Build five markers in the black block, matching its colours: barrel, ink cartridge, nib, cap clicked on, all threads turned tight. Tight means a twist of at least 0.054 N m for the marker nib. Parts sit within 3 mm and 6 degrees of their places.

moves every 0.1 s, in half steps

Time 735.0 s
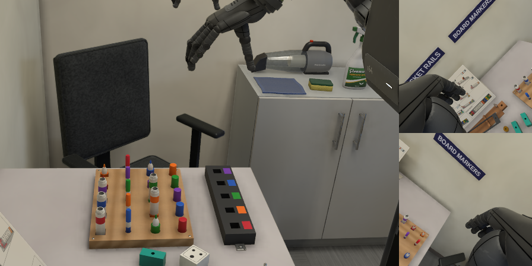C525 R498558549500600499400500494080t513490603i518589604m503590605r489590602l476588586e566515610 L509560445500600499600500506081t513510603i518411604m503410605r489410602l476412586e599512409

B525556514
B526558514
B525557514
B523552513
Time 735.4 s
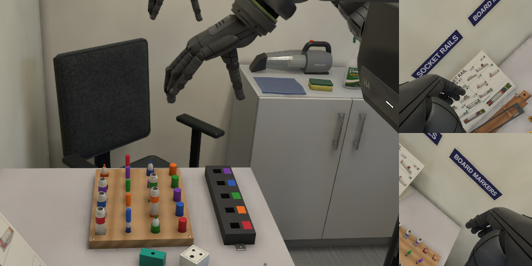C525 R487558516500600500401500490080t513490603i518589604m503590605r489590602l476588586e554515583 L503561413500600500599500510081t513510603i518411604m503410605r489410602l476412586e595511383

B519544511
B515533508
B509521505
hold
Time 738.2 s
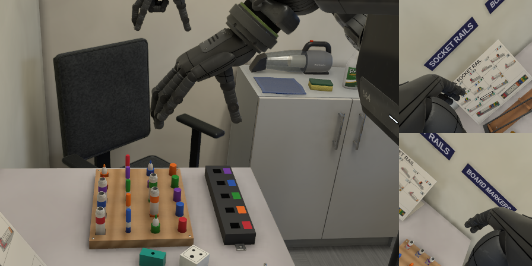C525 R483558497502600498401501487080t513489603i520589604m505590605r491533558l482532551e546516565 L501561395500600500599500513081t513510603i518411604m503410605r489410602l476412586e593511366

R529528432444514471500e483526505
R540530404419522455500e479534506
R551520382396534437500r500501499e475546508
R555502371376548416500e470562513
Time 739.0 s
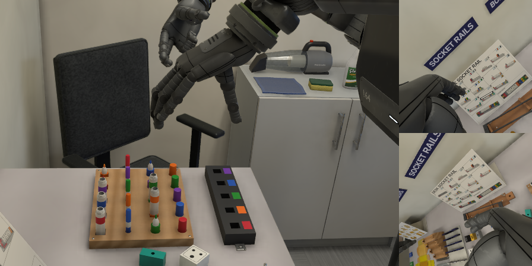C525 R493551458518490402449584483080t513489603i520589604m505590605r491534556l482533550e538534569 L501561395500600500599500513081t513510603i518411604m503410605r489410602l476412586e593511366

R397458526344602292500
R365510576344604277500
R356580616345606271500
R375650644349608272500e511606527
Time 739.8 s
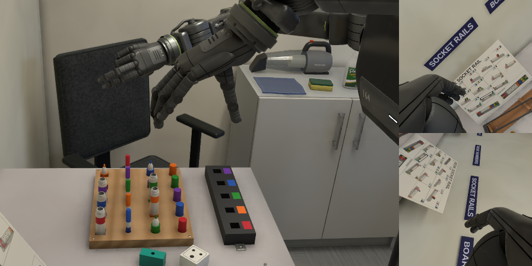C525 R459588494414551507478476406080t513489603i520589604m505590605r491534556l482533550e540566577 L501561395500600500599500513081t513510603i518411604m503410605r489410602l476412586e593511366

R553670586415610371500
R565642570432600390500
R570614553450586409500
R564586540465570429500
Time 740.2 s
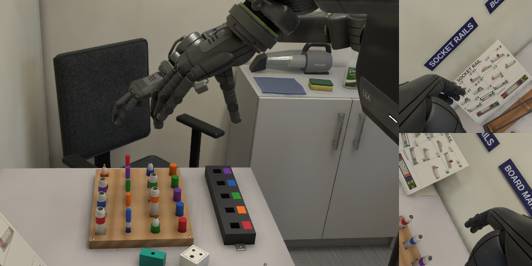C525 R472617508481598506411485456080t513489603i520589604m505590605r491534556l482533550e543574579 L501561395500600500599500513081t513510603i518411604m503410605r489410602l476412586e593511366

R551558528477552449500
R533534517486534468500
hold
R507504503
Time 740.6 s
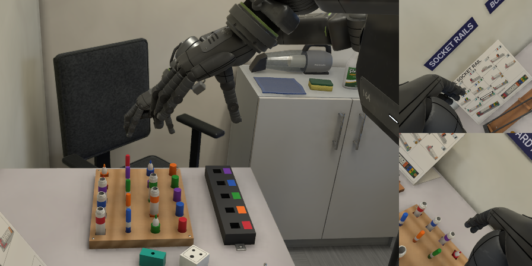C525 R477623511499600500403499474080t513489603i520589604m505590605r491534556l482533550e544576579 L501561395500600500599500513081t513510603i518411604m503410605r489410602l476412586e593511366

hold
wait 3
R504498501
hold
R504498501
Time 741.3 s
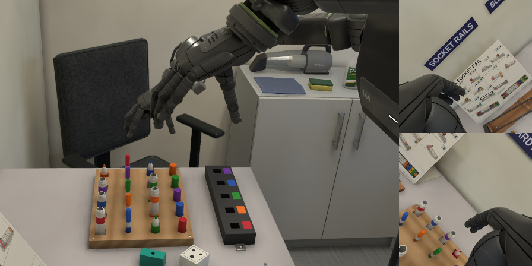C525 R478624511500600500403500475080t513489603i520589604m505590605r491534556l482533550e544576579 L501561395500600500599500513081t513510603i518411604m503410605r489410602l476412586e593511366

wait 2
R498500500t500503501i500494501m500497500
R494502499t500509501i500488501m500491500
R483508497t500512501i500486501m500488500
R473514497t500512500i500488500m500488500
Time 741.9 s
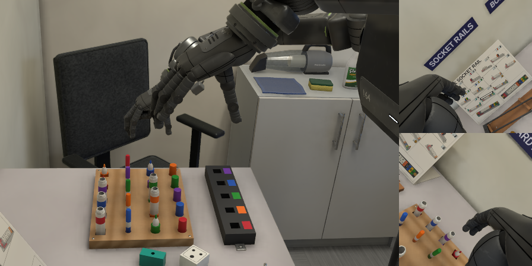C525 R476624511500600500403500475070t513497605i520578606m505582605r491534556l482533550e543577579 L501561395500600500599500513081t513510603i518411604m503410605r489410602l476412586e593511366

R461520495t500511500i500489500m500488500
R450526494t500512500i500489500m500488500
R444530493t500514500i500489500m500488500
R442534492i500495500m500490500
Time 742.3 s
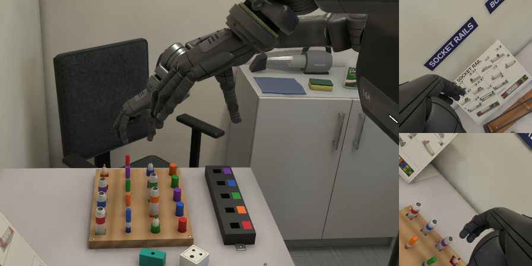C525 R468628510500600500403500475041t513512605i520564606m505567605r491534556l482533550e540579573 L501561395500600500599500513081t513510603i518411604m503410605r489410602l476412586e593511366

R442538492t500504500i500496500m500495500
R444542493t500503500m500497500
R446546493t500509498i500493498m500495498r500500499l500500499
R448548495t500501500i500499500m500499500l501500500
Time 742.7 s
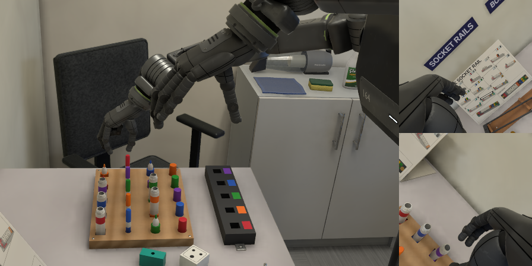C525 R458636508501600500403501475028t513519604i520559605m505560605r491534556l482533550e536582566 L501561395500600500599500513081t513510603i518411604m503410605r489410602l476412586e593511366

R455550496t500499500i500501500
R463552496t500497501
R475550496
R486544498
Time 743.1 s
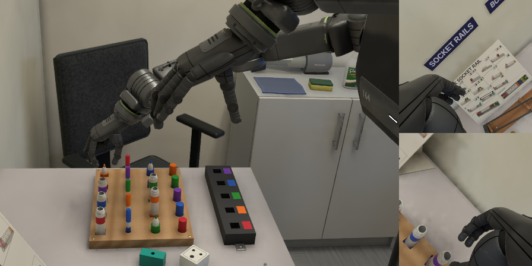C525 R452644507501600500403501475029t513519604i520560605m505560605r491534555l483533550e533586558 L501561395500600500599500513081t513510603i518411604m503410605r489410602l476412586e593511366

R494530499
R498520500
hold
hold
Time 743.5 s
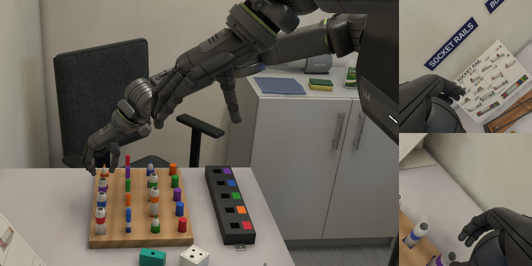C525 R450649507500600500403500475029t513519605i520560605m505561605r491534555l483533550e533588555 L501561395500600500599500513081t513510603i518411604m503410605r489410602l476412586e593511366

hold
hold
R502512500
R502528502
R502556502
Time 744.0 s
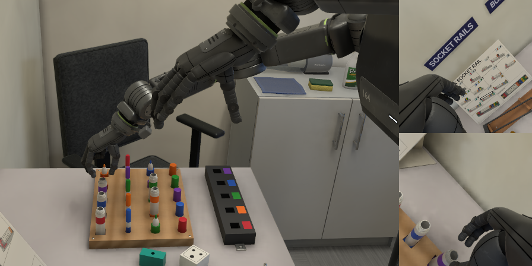C525 R450651507500600500403500475029t513519605i520560605m505561605r491534555l483533550e533589554 L501561395500600500599500513081t513510603i518411604m503410605r489410602l476412586e593511366

R502574502
R502574502
R502556500
R504532499
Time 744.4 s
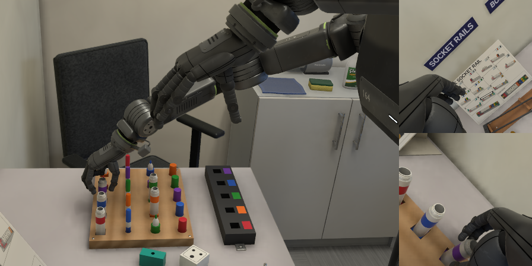C525 R450663507500600500403500475029t513519605i520560605m505561605r491534555l483533550e534594549 L501561395500600500599500513081t513510603i518411604m503410605r489410602l476412586e593511366

hold
hold
R502498502502500500500
R502498502
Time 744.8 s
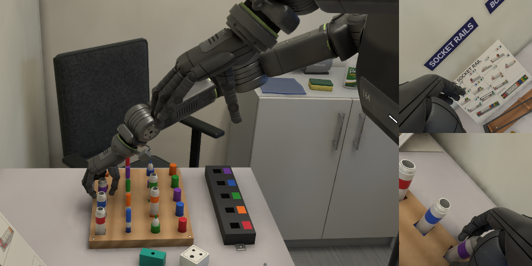C525 R450665507500600500403500475029t513519605i520560605m505561605r491534555l483533550e534595548 L501561395500600500599500513081t513510603i518411604m503410605r489410602l476412586e593511366

hold
hold
Rt500506500i500495500m500495500
hold
Rt500506500i500495500m500495500
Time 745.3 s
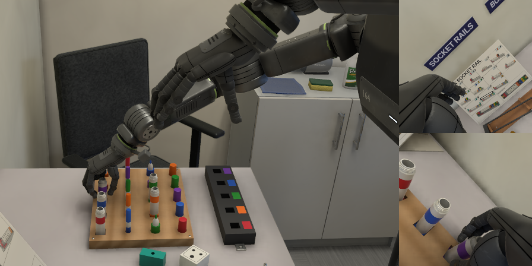C525 R450665507500600501403500475022t513522605i520557605m505557605r491534555l483533550e534595548 L501561395500600500599500513081t513510603i518411604m503410605r489410602l476412586e593511366

Rt500505500i500495500m500495500
Rt500505500i500495500m500495500
Rt500500499i500497500m500495500
Rt500504499m500499499
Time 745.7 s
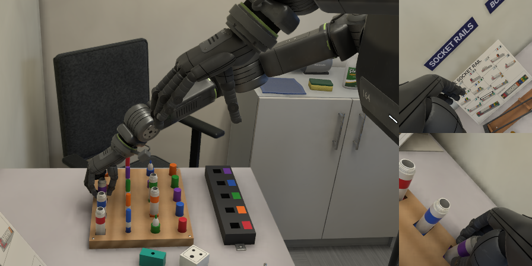C525 R450665507500600501403500475016t513524605i520553606m505553606r491534555l483533550e534595548 L501561395500600500599500513081t513510603i518411604m503410605r489410602l476412586e593511366

Rr500500499l500500499
R502490502t500506499r500500498l500500498
R504472501t500504499
R507442503m500498500r500500498
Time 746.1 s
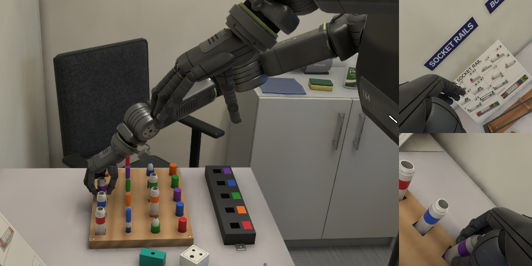C525 R450664507500600501403501475015t512525605i520553606m505554605r492534554l482533548e534594549 L501561395500600500599500513081t513510603i518411604m503410605r489410602l476412586e593511366

R513408506e499460551
R529390515e507450574
R551388528
R579414543
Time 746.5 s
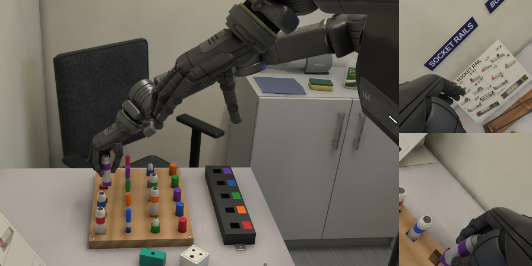C525 R453647509500600501403500475015t513525605i520553606m505553606r492534553l482533548e535587560 L501561395500600500599500513081t513510603i518411604m503410605r489410602l476412586e593511366

R601452556
R617492565
R623514568
R625524568
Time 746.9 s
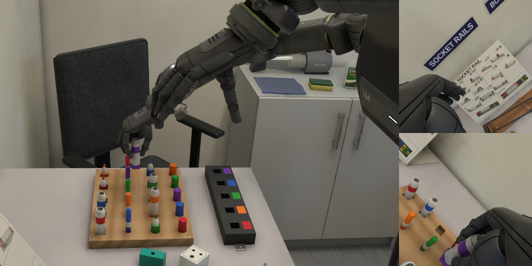C525 R468642518499600501403499475015t513525605i520553606m505553606r492534553l482533548e546584578 L501561395500600500599500513081t513510603i518411604m503410605r489410602l476412586e593511366

R625526568
R625528568e586468574
R625528568
R625528568
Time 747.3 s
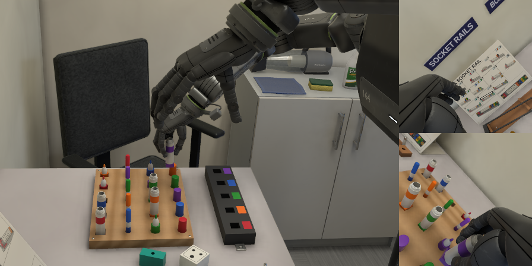C525 R491647531499600501403499475015t513525605i520553606m505553606r492534553l482533548e561580592 L501561395500600500599500513081t513510603i518411604m503410605r489410602l476412586e593511366

R625528566
R623528566
R621532564
R603532555
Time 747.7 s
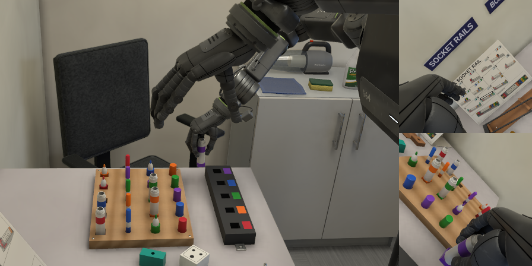C525 R512652543499600501403500475015t513525605i520553606m505553606r492534553l482533548e576572601 L501561395500600500599500513081t513510603i518411604m503410605r489410602l476412586e593511366

R576532540
R545526523
R522516510
hold
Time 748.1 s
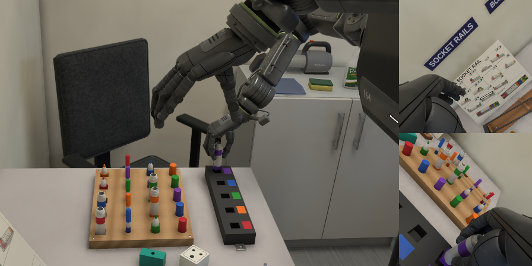C525 R522656548500600501403500475015t513525605i520553606m505553606r492534553l482533548e581568603 L501561395500600500599500513081t513510603i518411604m503410605r489410602l476412586e593511366

hold
hold
R502502502497498505500
R502506502496498511500
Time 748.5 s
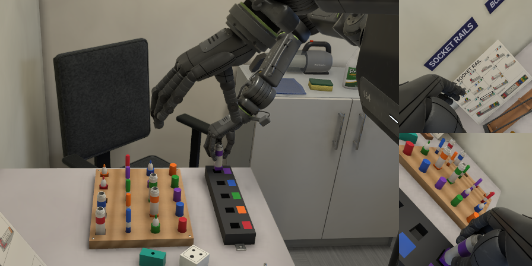C525 R522657549499600500403499474015t513525605i520553606m505553606r492534553l482533548e581568603 L501561395500600500599500513081t513510603i518411604m503410605r489410602l476412586e593511366

R504508501495498509500
R504506499497498507500
R504510499
R502512498
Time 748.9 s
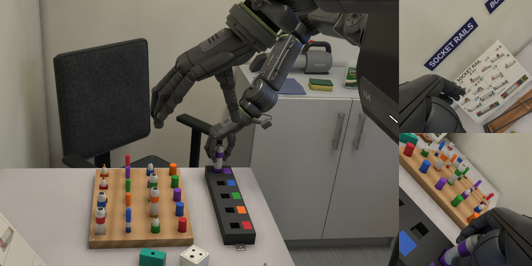C525 R522659549495600498404495473015t512525605i520553606m505553606r492534553l482533548e582568603 L501561395500600500599500513081t513510603i518411604m503410605r489410602l476412586e593511366

hold
hold
hold
hold
R502514500
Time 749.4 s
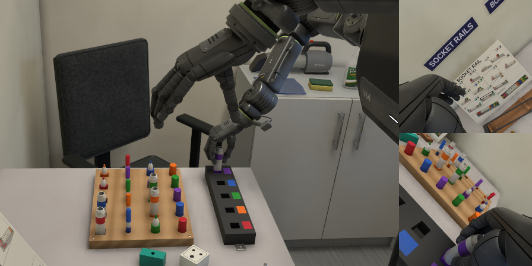C525 R522660548495600498404495473015t512525605i520553606m505553606r492534553l482533548e581569602 L501561395500600500599500513081t513510603i518411604m503410605r489410602l476412586e593511366

R502526500
R502530500
R502522500t501503499
Rt500501500i500499500m500499500
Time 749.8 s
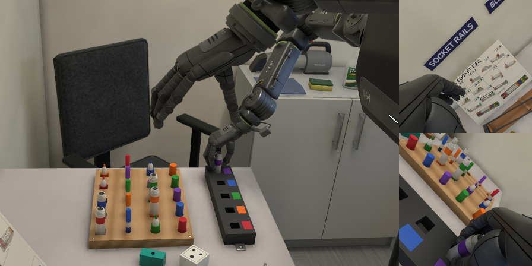C525 R522664548495600498404495473015t513525605i520553606m505553606r492534553l482533548e580572602 L501561395500600500599500513081t513510603i518411604m503410605r489410602l476412586e593511366

R502504500t500499500i500501500m500501500
Rt500499500i500502500m500502500
Rt500498500i500502500m500503500
Rt500497500i500503500m500503500
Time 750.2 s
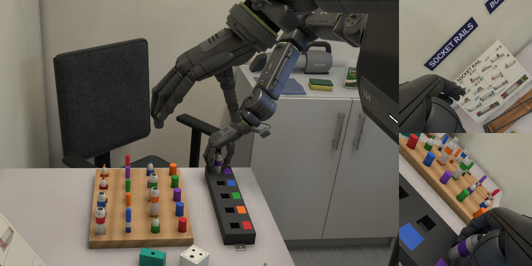C525 R522665548495600498404495473019t513523605i520555606m505556606r492534553l482533548e580572602 L501561395500600500599500513081t513510603i518411604m503410605r489410602l476412586e593511366

Rt500494500i500506500m500505500r500500501
Rm500505500r500500502l500500501
Rt500497500
Rm500501500l500500501
Ri500500499r500500501l500500501
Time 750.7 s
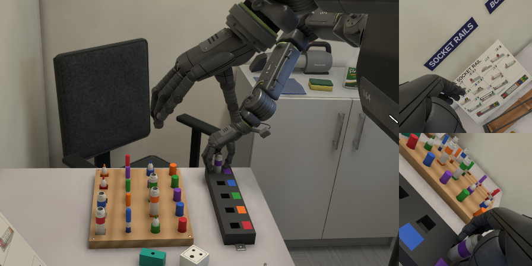C525 R522665548495600498404495473030t512518605i520561605m505561606r492534555l482533549e580573602 L501561395500600500599500513081t513510603i518411604m503410605r489410602l476412586e593511366

hold
hold
Rm500500499
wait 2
R502484500
R502464500
R499430496
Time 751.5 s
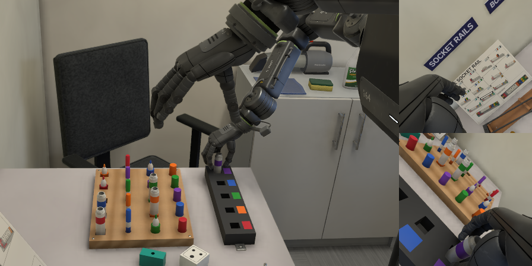C525 R522662549495600498404495473030t512518605i520561605m505560605r492534555l482533550e580571602 L501561395500600500599500513081t513510603i518411604m503410605r489410602l476412586e593511366

R495402493500500498500
R480388481
R464390470502500498500
R439422450
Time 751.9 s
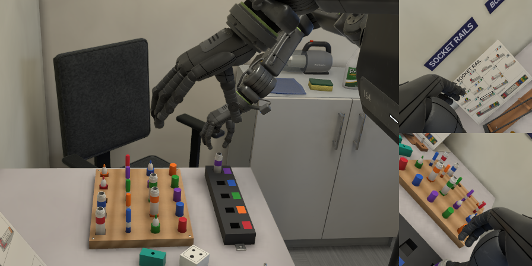C525 R519645546496600499404496474030t512518605i520561605m505560605r492534555l482533550e583563603 L501561395500600500599500513081t513510603i518411604m503410605r489410602l476412586e593511366

R417458431
R403484421500500498500e410574463
R398492416
R398492416
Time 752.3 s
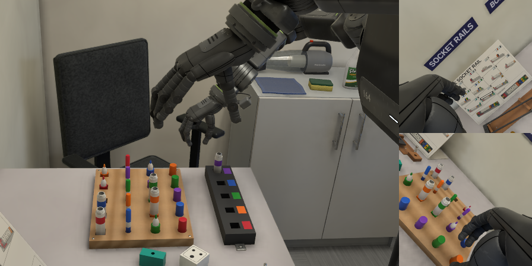C525 R503640534498600499404497473030t512518605i520561605m505560605r492534555l482533550e571574598 L500561395500600500599500513081t513510603i518411604m503410605r489410602l476412586e593511366

R398492416
R398494416500502500500
R398494416
R396496416
